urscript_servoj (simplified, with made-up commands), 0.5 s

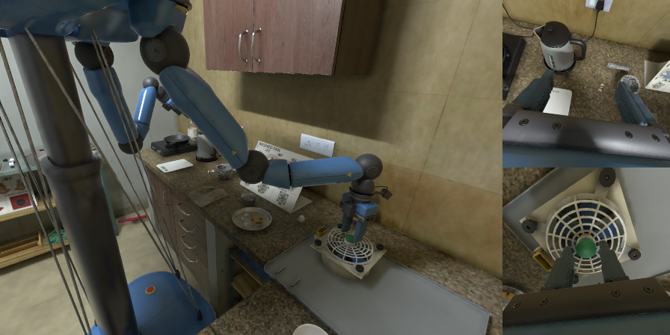R joints 55 31 68 0 -100 153, 389 -657 862, 0 0 -100, -47 -88 0, 40. L joints 28 10 134 27 -104 158, 513 338 1087, 70 -12 -71, -16 -99 0, 94. Torso joints 696. Base. Camera -283 -775 1326, 73 57 -39, 63 -78 3
right: servoj([0.9579, 0.5459, 1.1929, -0.0043, -1.7407, 2.6751])
right: rq_move(146)
left: servoj([0.4947, 0.1728, 2.3455, 0.4661, -1.8194, 2.7658])
left: rq_move(0)
set_torso([0.696])
set_base([0.000, 0.000, 0.0000])

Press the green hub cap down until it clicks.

right: servoj([0.9582, 0.5450, 1.1636, -0.0043, -1.7106, 2.6749])
left: servoj([0.4939, 0.1718, 2.3449, 0.4652, -1.8181, 2.7654])
set_base([0.000, 0.000, 0.0002])
